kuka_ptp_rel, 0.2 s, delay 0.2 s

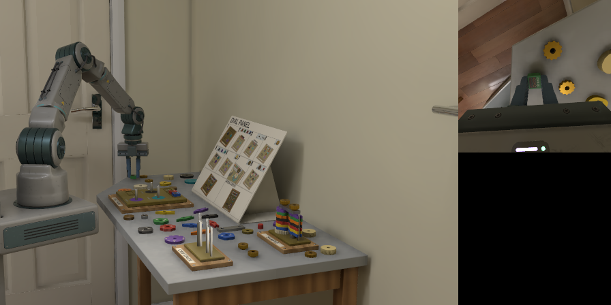R joints -45 45 -23 92 22 47 -37, 552 266 23, 0 -1 -100, 76 -65 0, 21. Torso joints 443. Base. Camera -708 -1624 513, 67 72 -18, 74 -68 1

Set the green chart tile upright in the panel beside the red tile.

PTP_REL {A1 5.13, A2 -4.66, A3 1.08, A4 6.77, A5 -1.57, A6 -2.66, A7 -8.22}
GRIP(0.0)
